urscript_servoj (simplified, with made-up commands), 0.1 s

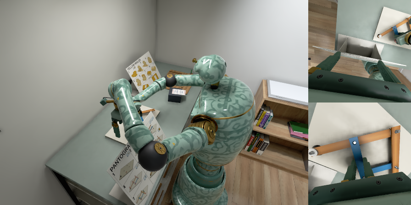R joints 96 -10 -103 57 -121 96 -5, 535 75 60, 7 -8 -99, 70 -71 11, 21. L joints 152 64 -117 108 164 -129 89, 417 343 345, 0 0 -100, 0 -100 0, 110. Torso joints 276. Base. Camera 60 789 937, 33 -71 -63, -90 -43 1
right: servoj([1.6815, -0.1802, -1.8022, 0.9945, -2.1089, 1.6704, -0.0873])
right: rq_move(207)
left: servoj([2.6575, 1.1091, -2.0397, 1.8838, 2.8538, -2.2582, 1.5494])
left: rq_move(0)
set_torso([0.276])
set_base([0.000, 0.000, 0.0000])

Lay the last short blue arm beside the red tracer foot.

right: servoj([1.6709, -0.1788, -1.7994, 0.9843, -2.1035, 1.6627, -0.0954])
right: rq_move(255)
set_base([0.000, 0.000, -0.0004])
